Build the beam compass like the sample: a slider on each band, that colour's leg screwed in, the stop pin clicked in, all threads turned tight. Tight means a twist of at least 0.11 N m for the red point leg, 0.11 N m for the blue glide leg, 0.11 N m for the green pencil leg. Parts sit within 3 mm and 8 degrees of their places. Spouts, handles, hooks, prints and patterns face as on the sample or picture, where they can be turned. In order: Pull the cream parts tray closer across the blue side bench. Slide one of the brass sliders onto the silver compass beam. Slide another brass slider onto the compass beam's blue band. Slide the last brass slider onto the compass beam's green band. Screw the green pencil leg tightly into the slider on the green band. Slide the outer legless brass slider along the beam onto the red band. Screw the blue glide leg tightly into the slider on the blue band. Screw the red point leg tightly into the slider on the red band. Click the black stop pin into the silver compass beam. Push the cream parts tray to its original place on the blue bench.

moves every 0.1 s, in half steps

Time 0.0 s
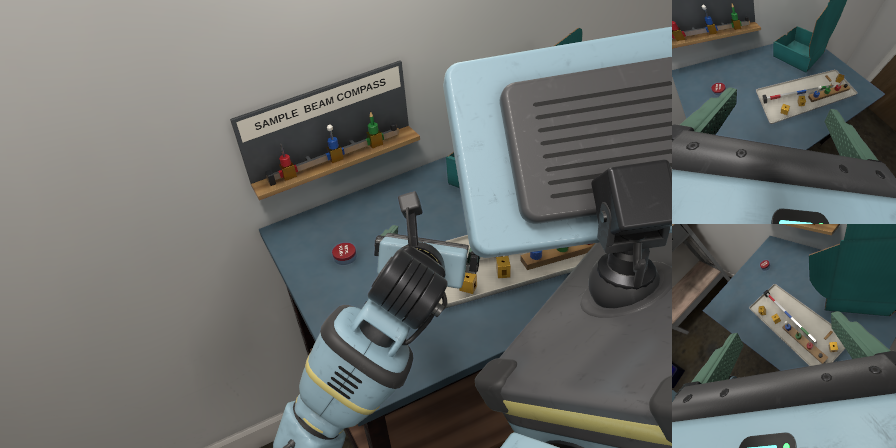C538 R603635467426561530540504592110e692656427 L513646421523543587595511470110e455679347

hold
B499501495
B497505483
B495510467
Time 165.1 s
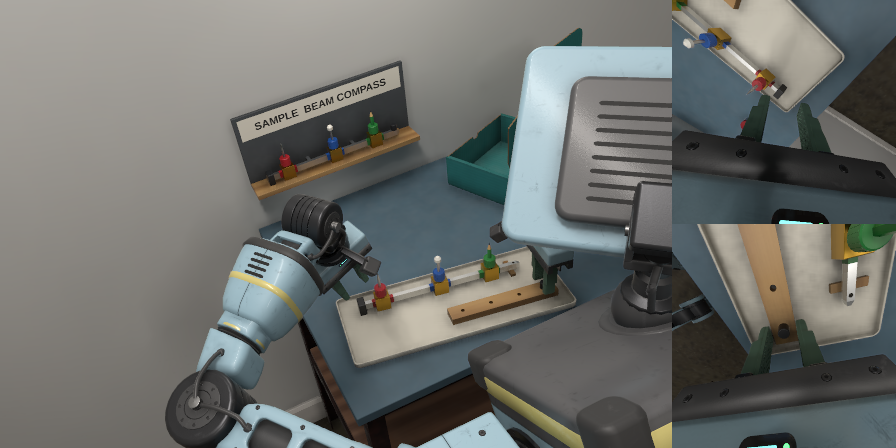C538 R564714454500600500479500598030e640654449 L477687441514595527421527445035e435655359

hold
hold
R500500500500500500470
hold
hold
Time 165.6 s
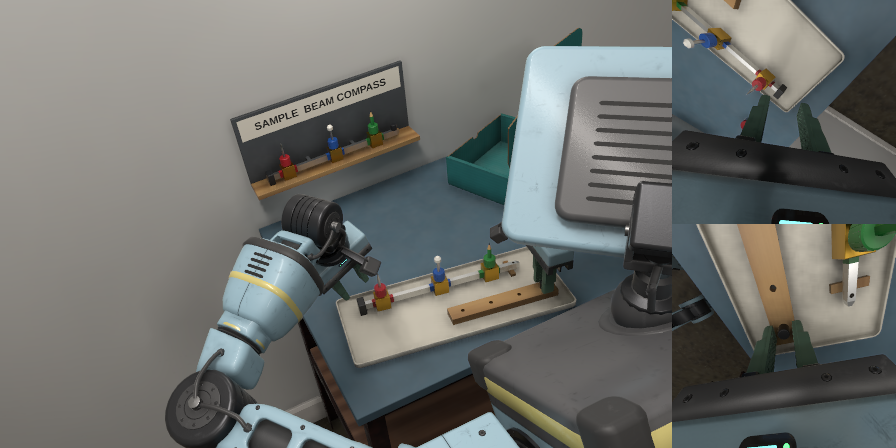C538 R564715454500600500479500598014e640654449 L477687441514595527421528445035e435655359

hold
hold
hold
R500496500
R500490500
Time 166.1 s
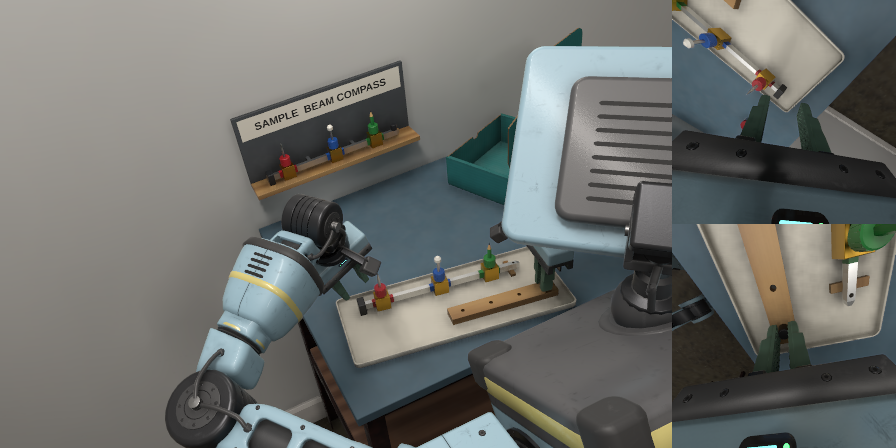C538 R564714454500600500479500598012e640654449 L477687441514595527421527445035e435655359

R500480500
R499474502
R489472517
R479474537e476484504
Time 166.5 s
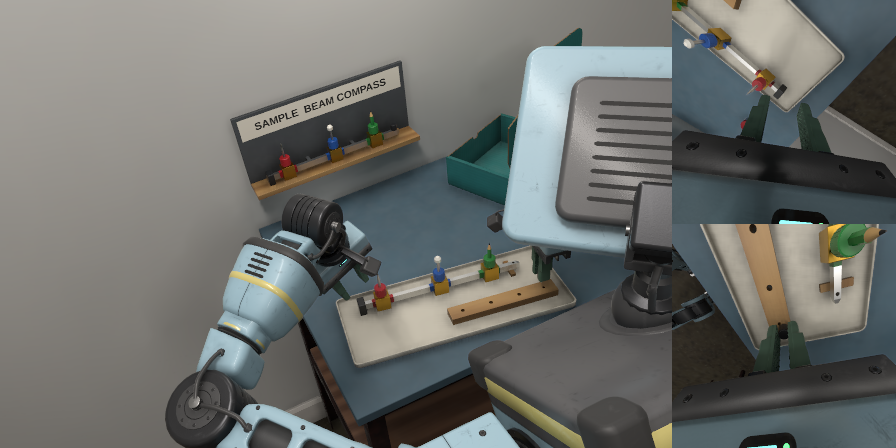C538 R562709456500600500479500598012e639652449 L477686441514595527421527445035e435655359

R466478557e461482505 Le498496499
R459482572
R465486561
R477494540
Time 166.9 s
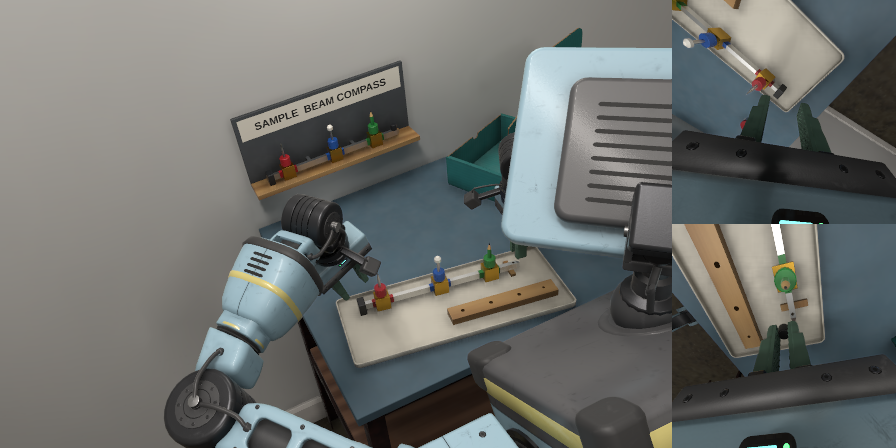C538 R555705470500600499479501598012e630650450 L477687441514595527421527445035e435654359

R490496520
hold
R500500500
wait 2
R500504500
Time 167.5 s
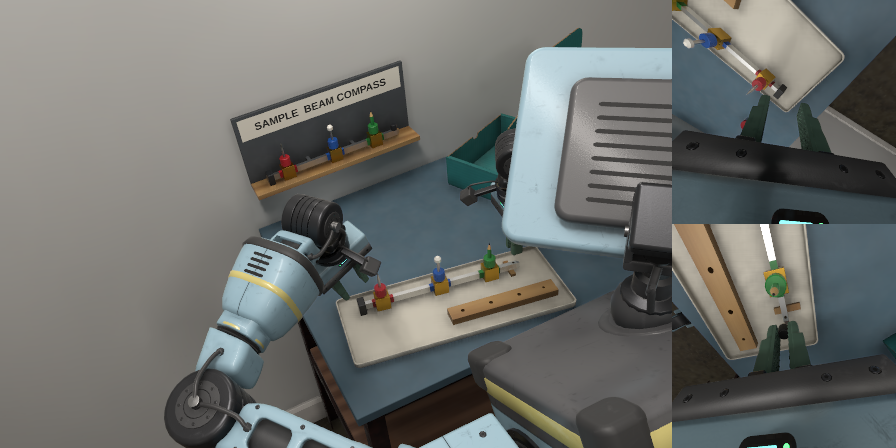C538 R554705471500600500479500598012e628649450 L477687441514595527421527445035e435654359

R499506502
R499512502
R500518503
R500520503
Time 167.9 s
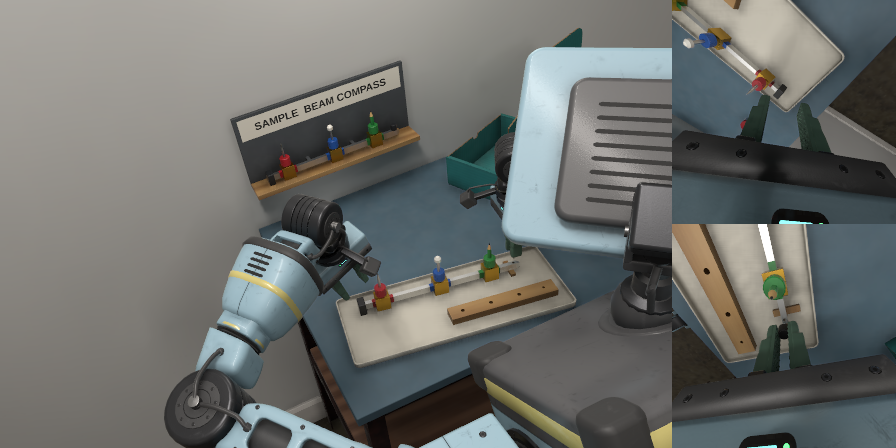C538 R554707471500600500479500598012e627651450 L477687441514595527421527445035e435654359

R500516500502500501500
R498512499
R500510500
R500508500
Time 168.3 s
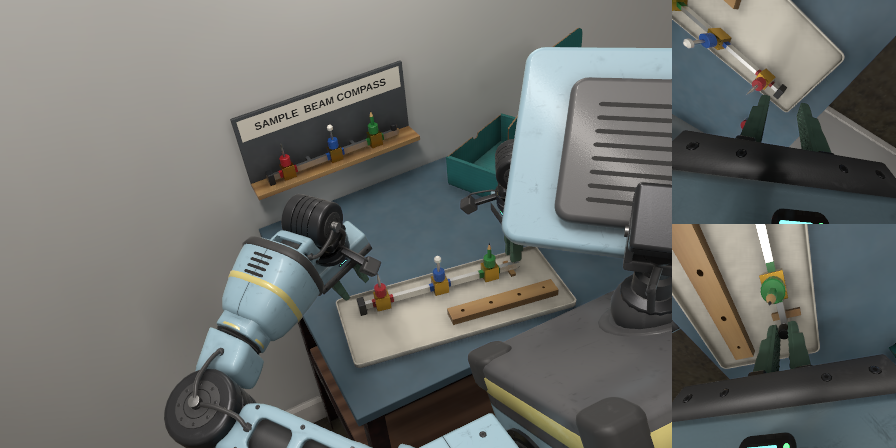C538 R554710471500600501479499598012e628652450 L477687441514595527421527445035e435654359

R500506500
hold
R500504500
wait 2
R500504500
R500508500
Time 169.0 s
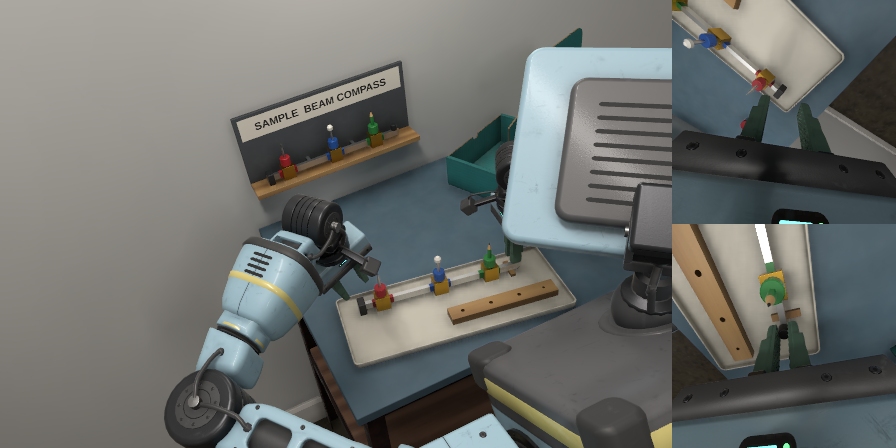C538 R553711472500600501479499598012e628652450 L477686441514595527421527445035e435654359

R500512500
R500516500
R500520500
R500524500
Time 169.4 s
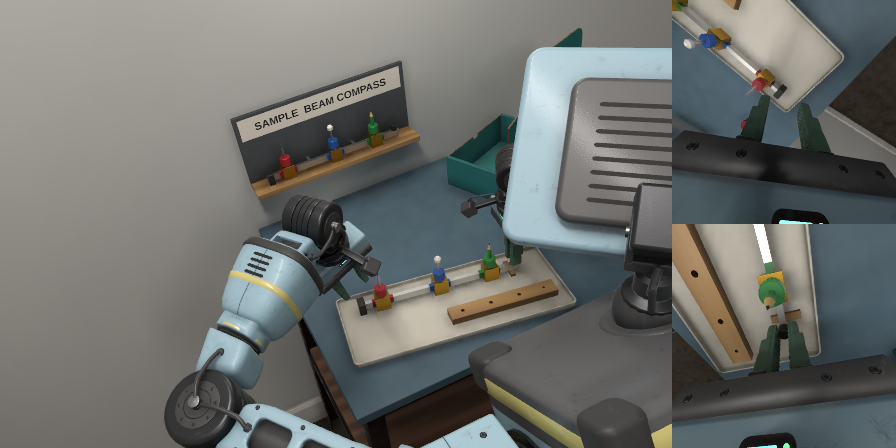C538 R554712472500600501479499598012e627653450 L477686440514595527421528445035e435654359

R500528500
R500526500
R500530500
R500532500
hold
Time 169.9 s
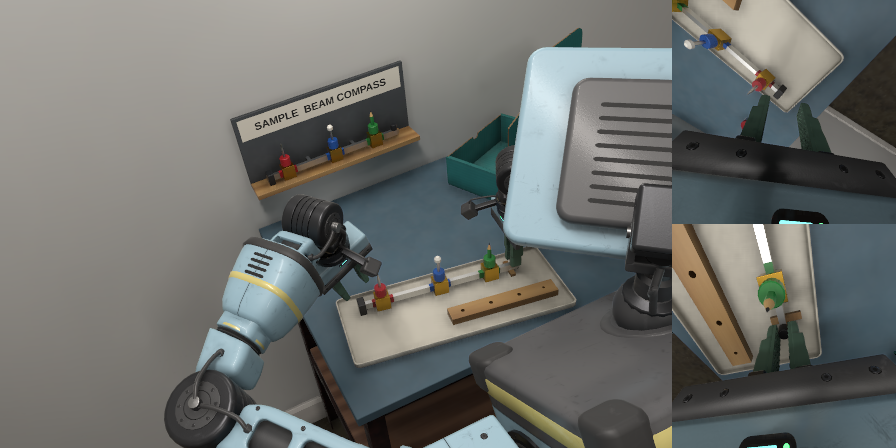C538 R553713472499600501479499598012e627654450 L478686440514595527421528445035e435654359

hold
R500530500
R500526500
R500520500
R500512500
R500504500
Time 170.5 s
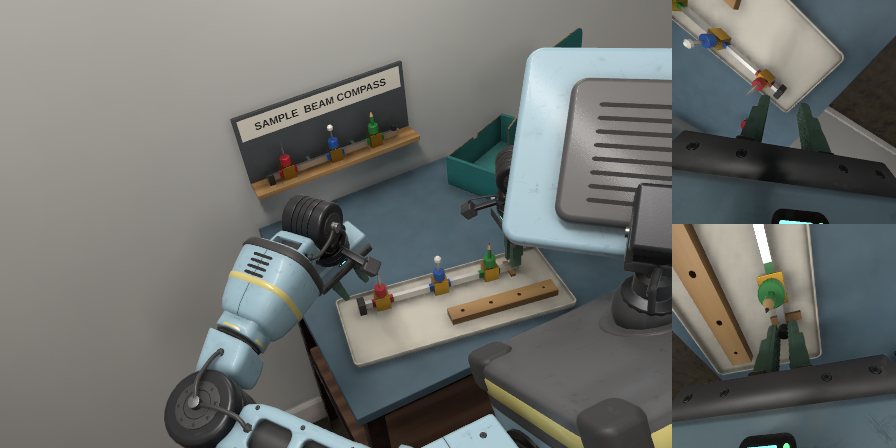C538 R553713472500600500479499598012e627654450 L477687440514595527421527445035e435654359

R500498500
R500494500
R500492500
hold
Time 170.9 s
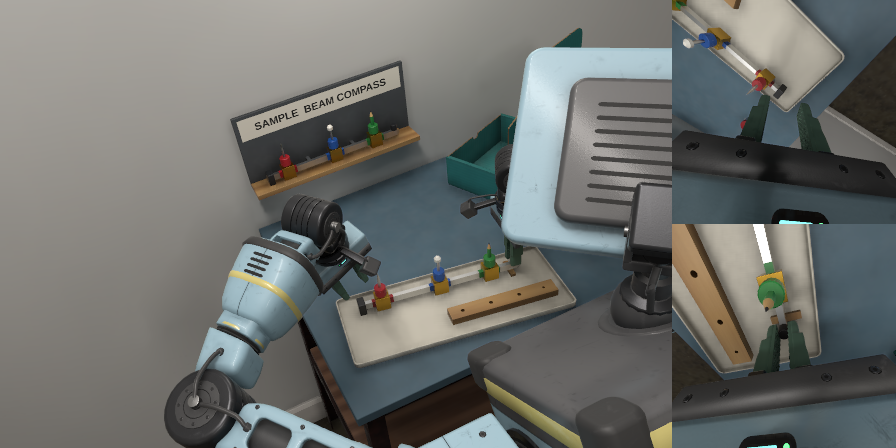C538 R553713472500600500479500598012e627654450 L477686441514595527421527445035e435654359

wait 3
R500500500
hold
R500502500
R500502500
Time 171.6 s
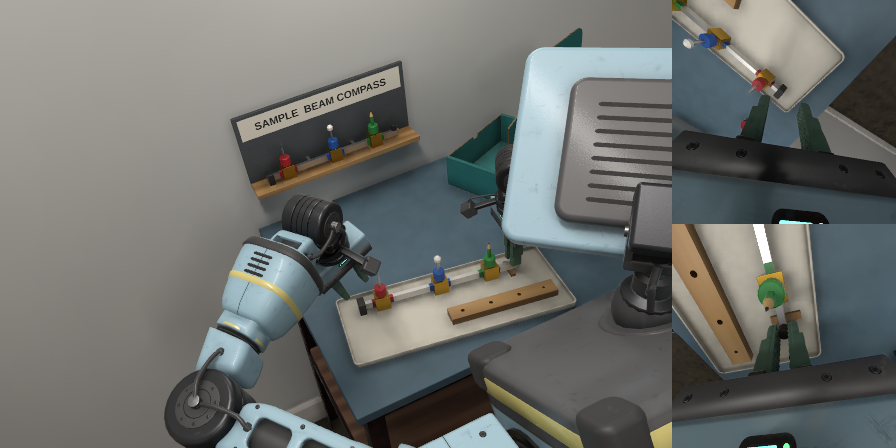C538 R553713472500600500479500598012e627654450 L477686441514595527421527445035e435654359

R500502500500500500516
hold
hold
hold
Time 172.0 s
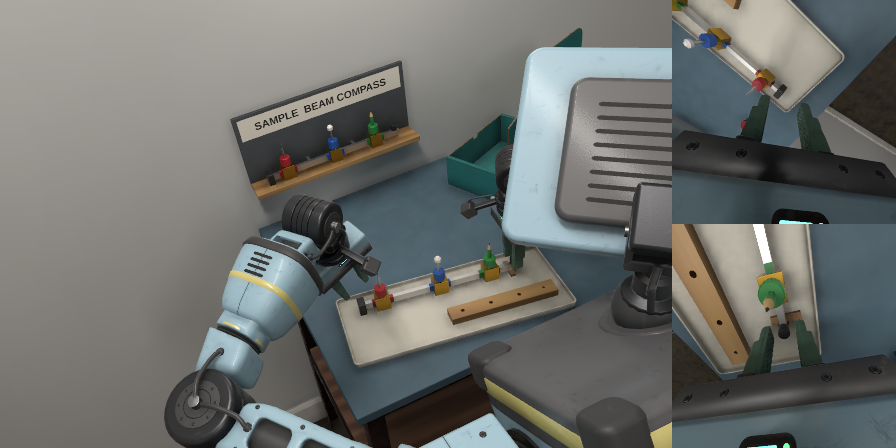C538 R553713472500600500479500598028e627654450 L477686441514595527421527445035e435654359

R501498498
R506490499500500503500
R512476497502500507500
R526458490506500512500
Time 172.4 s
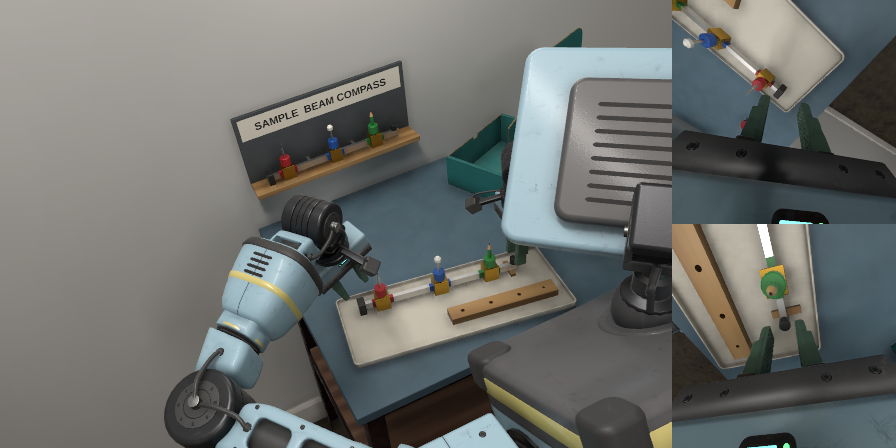C538 R555709471496600502479497598028e630653450 L477687441514595527421528445035e435654359

R535444481509500517500
R544438476510500520500
R549436472510500520500e591476477
R551438474510500520500e588474472
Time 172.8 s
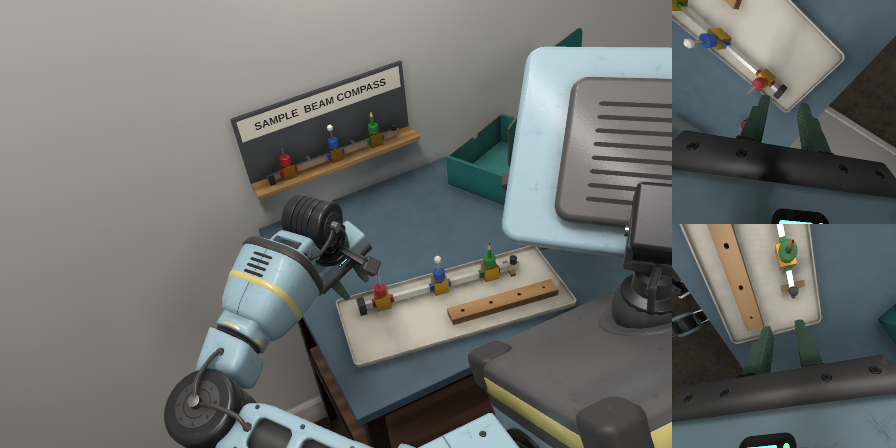C538 R565695466481598510480486597028e649648447 L477686441514595527421528445035e435654359

R546442477508500519500e576482470
R533456483505500514500e557494476
R520472490504500508500
R510488497
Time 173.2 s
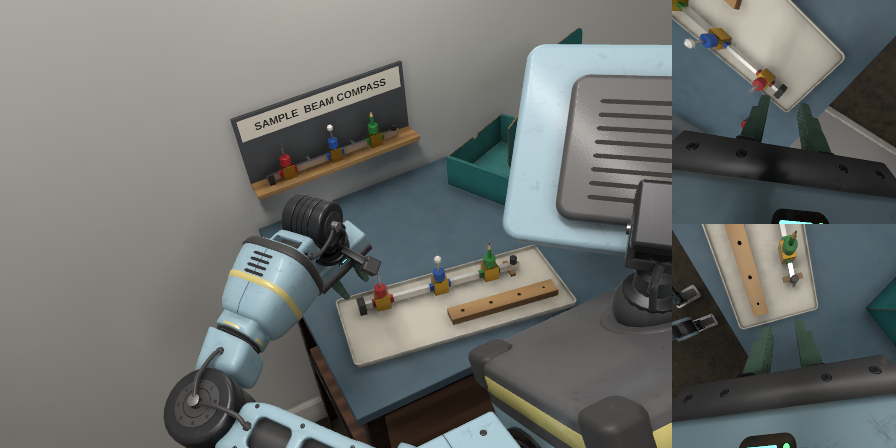C538 R572687462472595514482480596028e661646442 L477686441514595527421528445035e435653359

hold
L500500500
hold
R496500499499500502520
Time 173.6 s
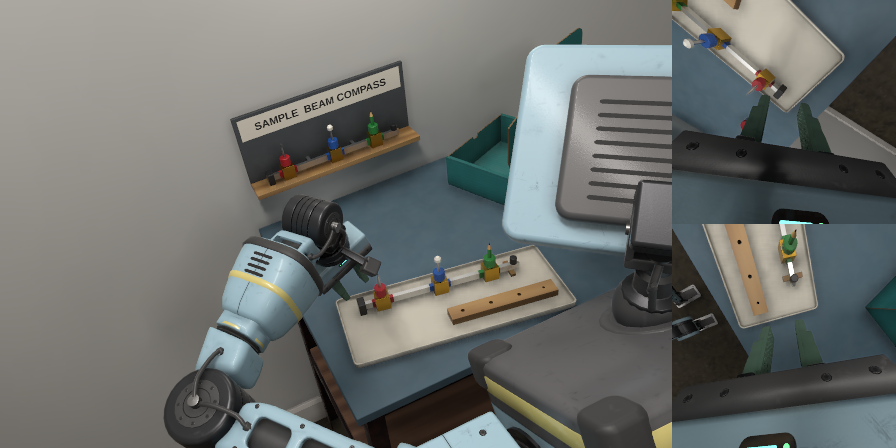C538 R572687463472595514482481596029e662646441 L477687441514595527421527445035e435654359

R484504495496500505500
R467510487494498508500
R440520476489496514500
R415526467484496523500
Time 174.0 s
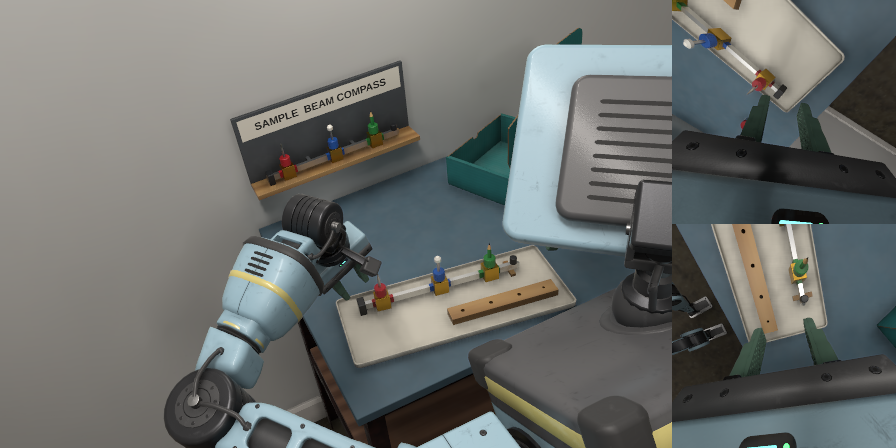C538 R562690459464593507481485597048e658648443 L477687441514595527421527445035e435654359

R401530461482496527500
R397530460481496528500e450536519
R399530460481496528500e449534516
R407526463480496525500
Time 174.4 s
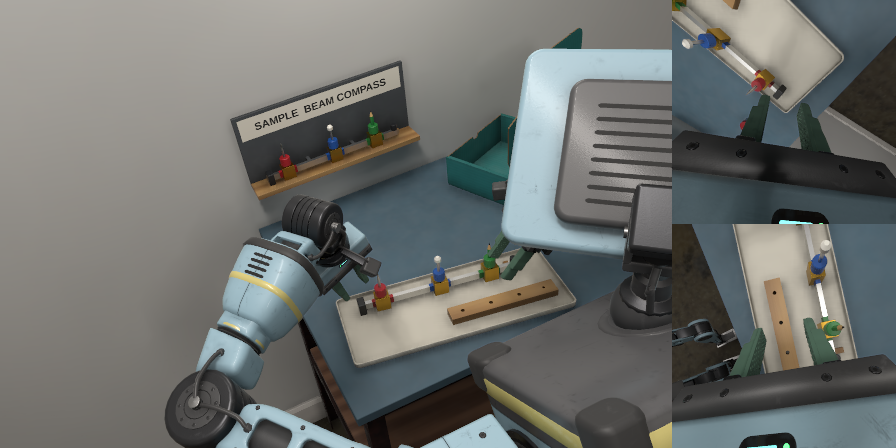C538 R540696450446584493481496598048e647656447 L477687441514595527421527445035e435654359

R430516473487496520500
R456512481492496514500
R481506492
hold
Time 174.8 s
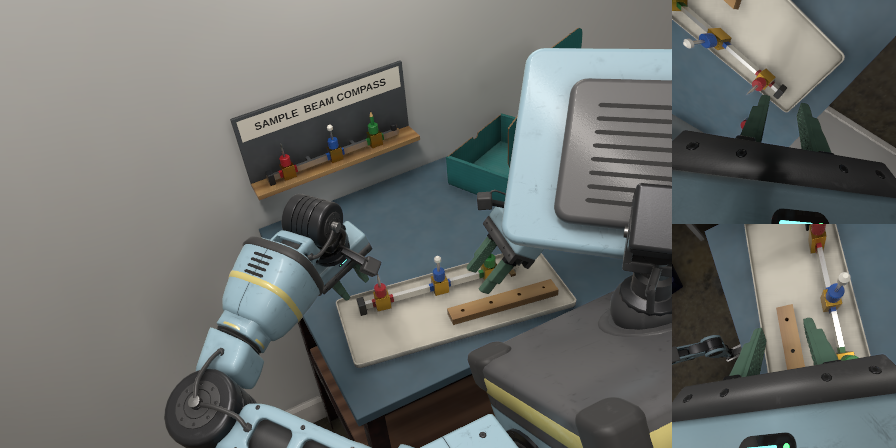C538 R532699447440579487479500598048e641661449 L477687441514595527421527445035e435654359

hold
hold
R500506500
R500516500
R500530500
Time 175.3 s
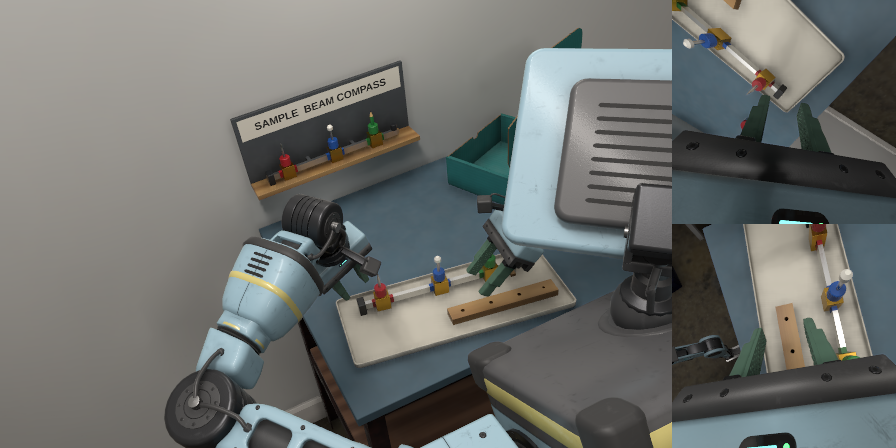C538 R532701447440579487479500598048e641662448 L477687441514595527421527445035e435654359

R502544501
R500554500
R500558500
R500552500
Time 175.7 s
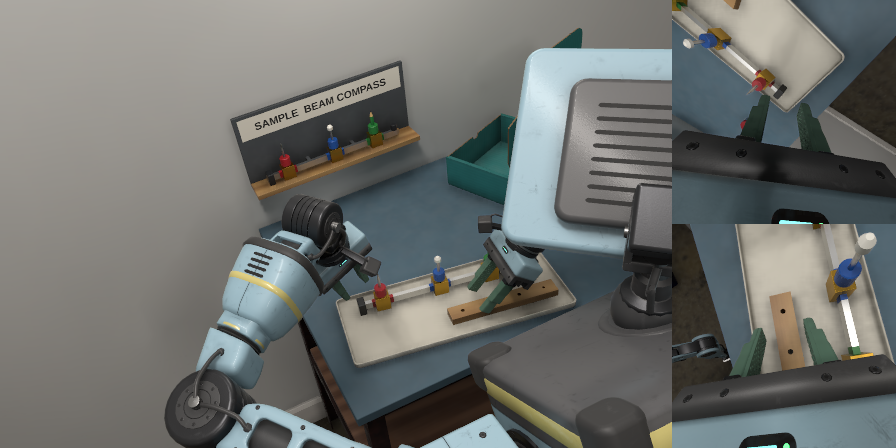C538 R532713447440579487479500598048e641668448 L477687441514595527421527445035e435654359

R500538503e500512497
R500524500
R500514500
hold
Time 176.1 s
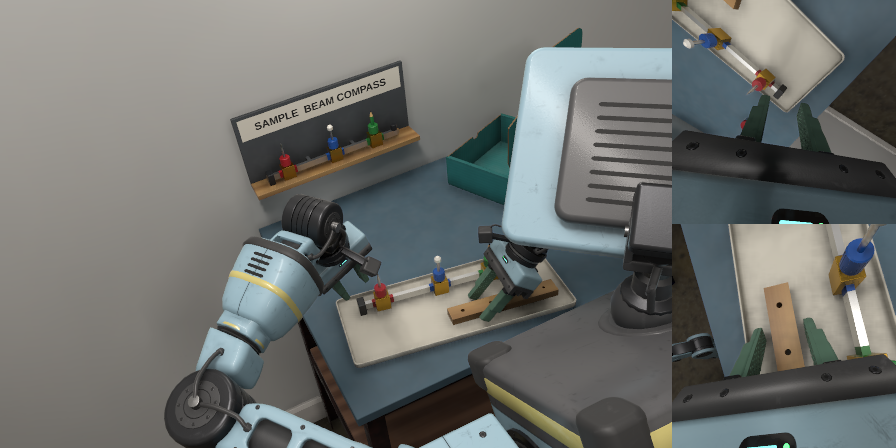C538 R532717447440579487479500598048e641670447 L477687441514595527421527445035e435654359

hold
R500500500500500500460
R500500500500500500460
R500500500500500500460
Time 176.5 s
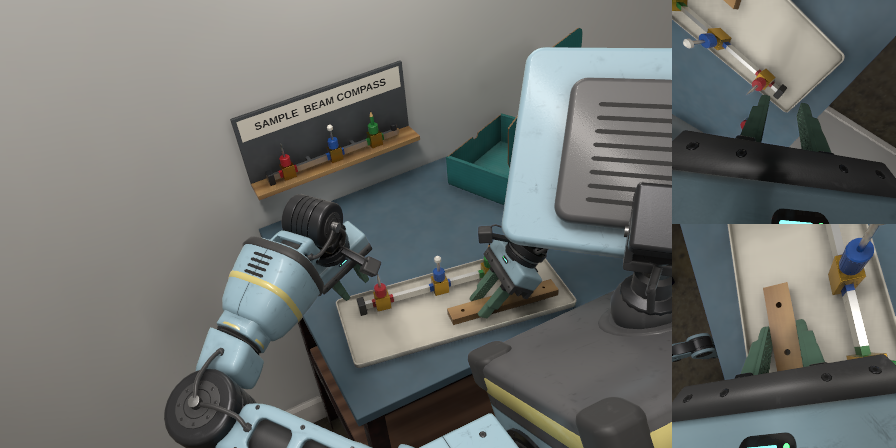C538 R532717447440579487479500598030e641670447 L477687441514595527421527445035e435654359

R500500500500500500470
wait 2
R503500502
R508500503
R517500511
R525500520
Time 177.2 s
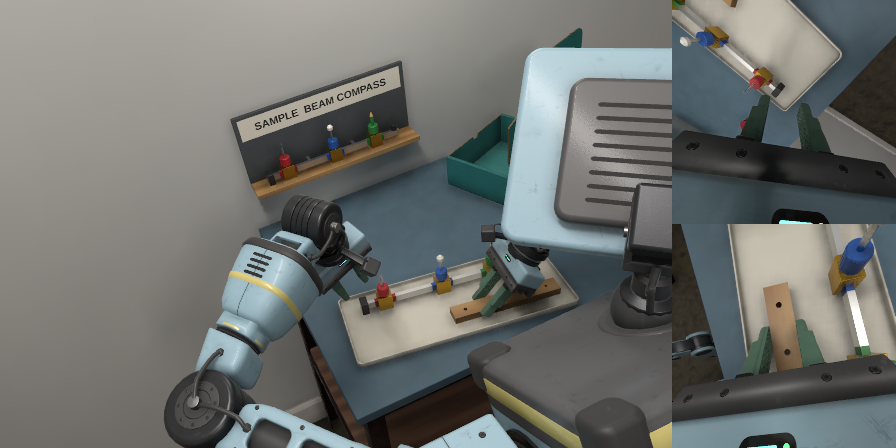C538 R534717448440579487478500598030e642670447 L477687440514595527421528445035e435654359

R535500527
R543500533
R552500540
R558500543
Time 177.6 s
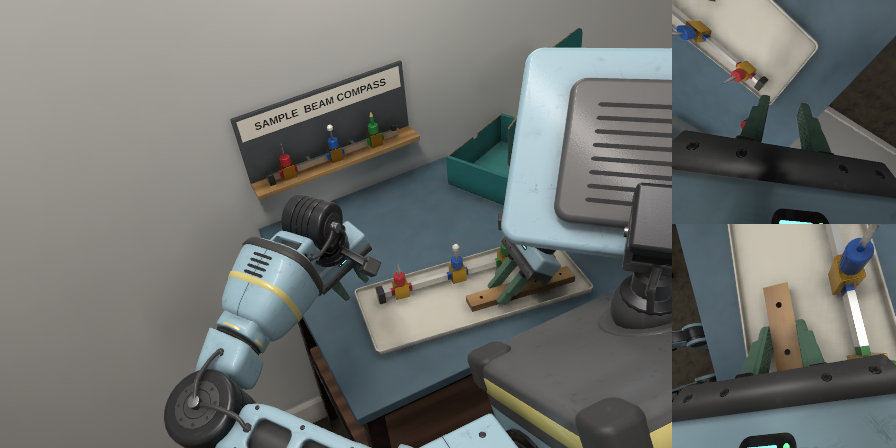C538 R543717455440579486477500597030e650670445 L477687441514595527421528445035e435654359

R560500544
R558500543
R557500544
R557500544e533488487
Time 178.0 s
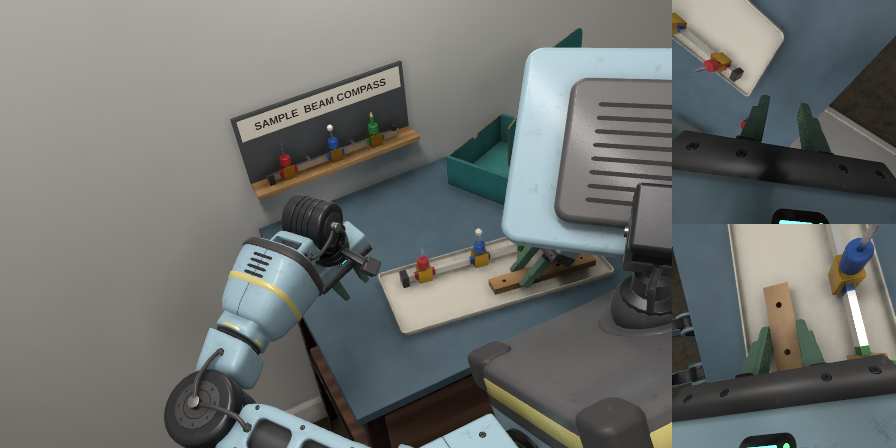C538 R556717464440579486478500597030e658669442 L477687441514595527421528445035e435654359

R558500543
R557500541
R553500539
R545500533
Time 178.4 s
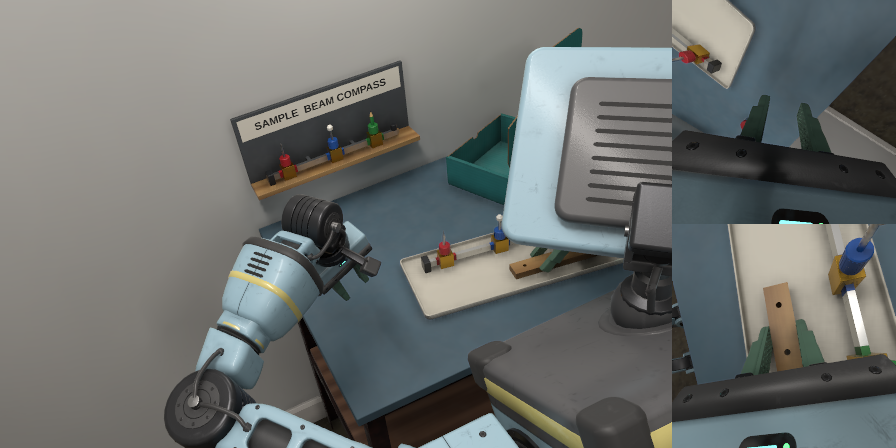C538 R567717472440579487478500598030e664668439 L477687441514595527421528445035e435654359

R536500528
R527500521
R517500513
R511500509500502500518
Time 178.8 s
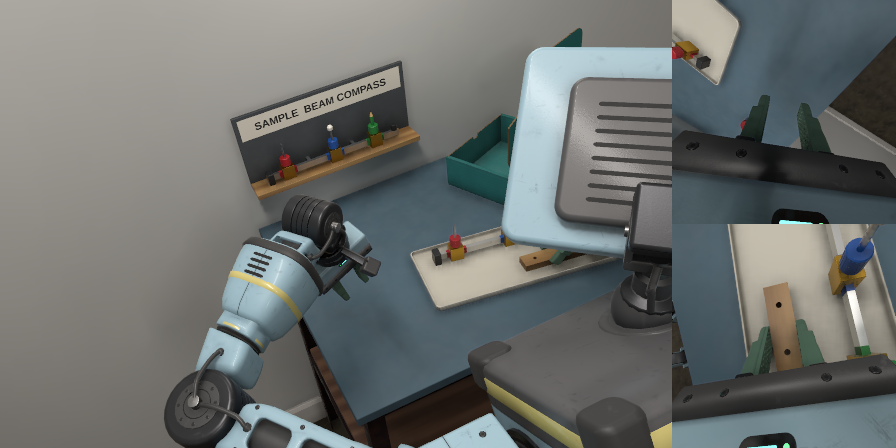C538 R572717476440579487478500598030e667668438 L477687441514595527421528445035e435654359

R506500505
hold
hold
hold
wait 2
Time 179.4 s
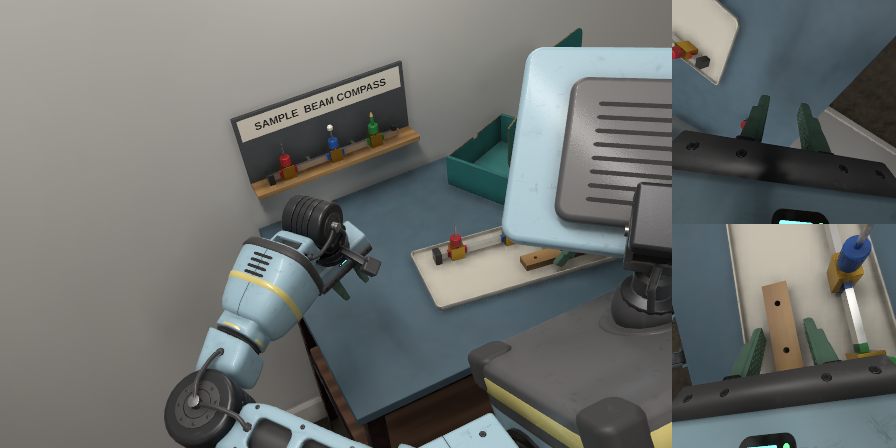C538 R573717477440579487479500598048e667668437 L477687441514595527421527445035e435654359

R500484500
R500466500
R500440500
R500420500
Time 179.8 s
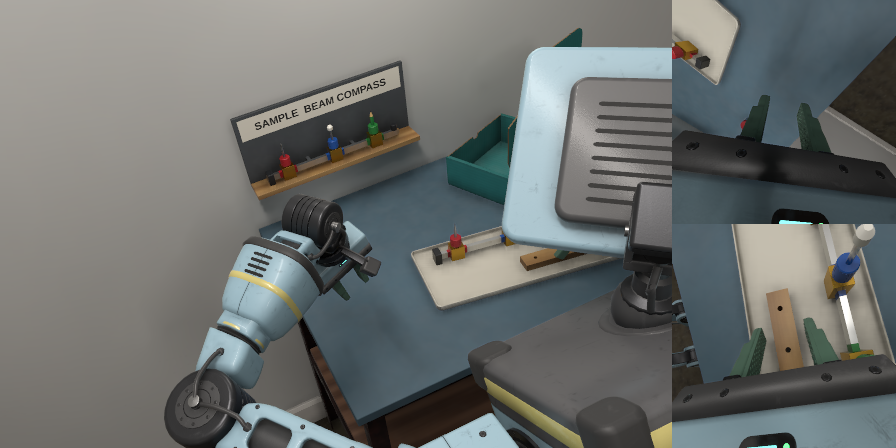C538 R573710477440579487479500598048e668665438 L477687441514595527421527445035e435654359

R500408500
R500412497e498462506
R500434497
R500458500
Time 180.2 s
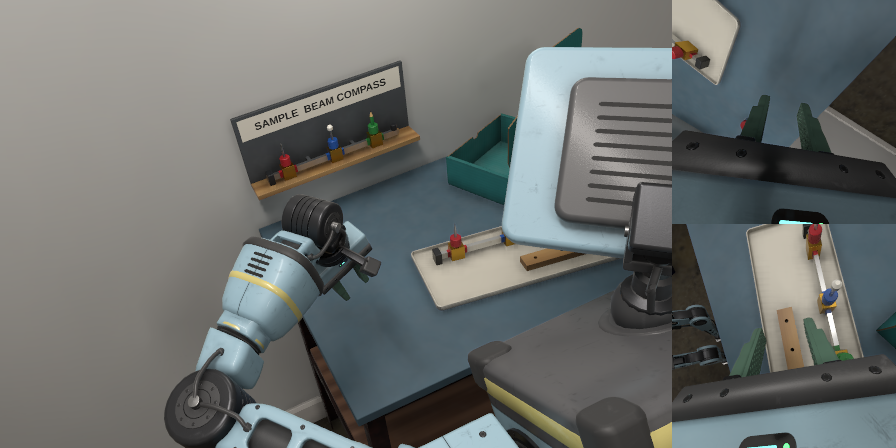C538 R573692477440579487479499598048e668658439 L477687441514595527421527445035e435654359

R500480500
hold
hold
hold
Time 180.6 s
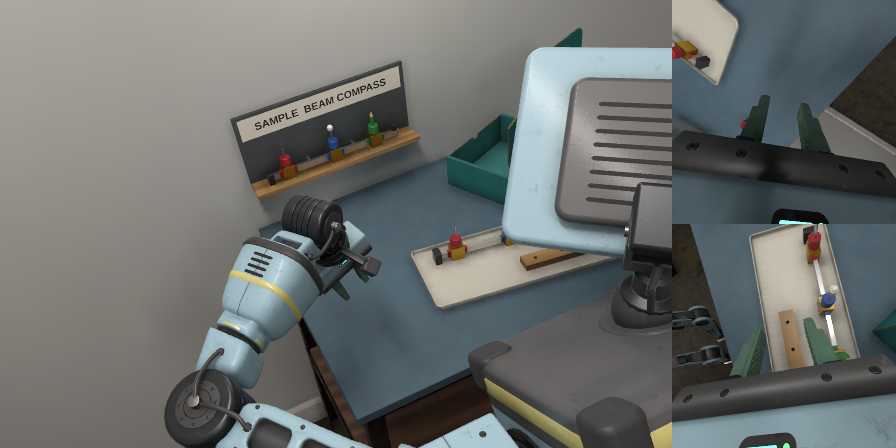C538 R573690477440579487479500598048e667657439 L477687441514595527421527445035e435654359

hold
hold
hold
hold
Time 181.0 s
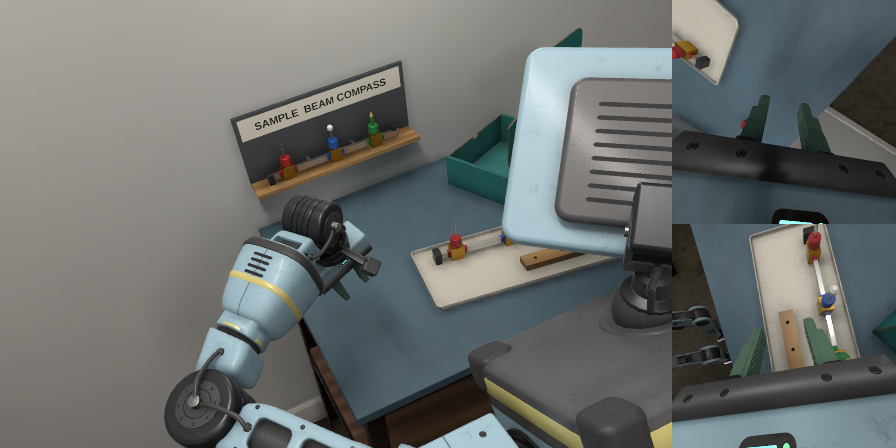C538 R573690477440579487479500598048e667657439 L477687441514595527421527445035e435654359

hold
hold
hold
hold
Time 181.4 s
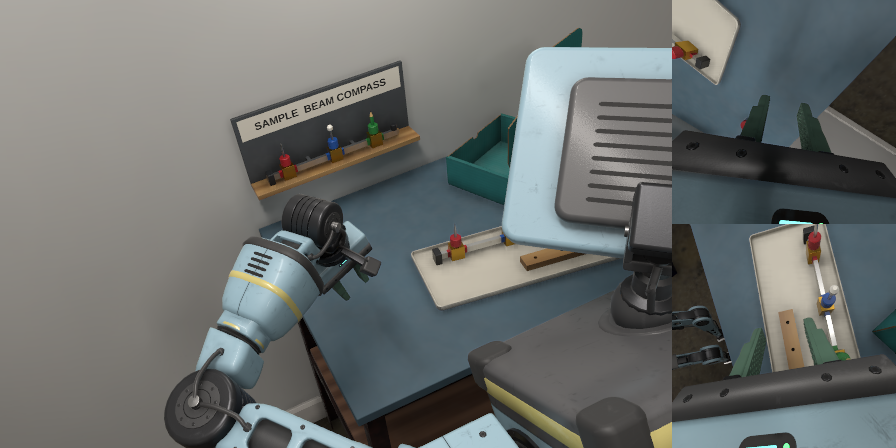C538 R573690477440579487479500598048e667657439 L477687441514595527421527445035e435654359

done
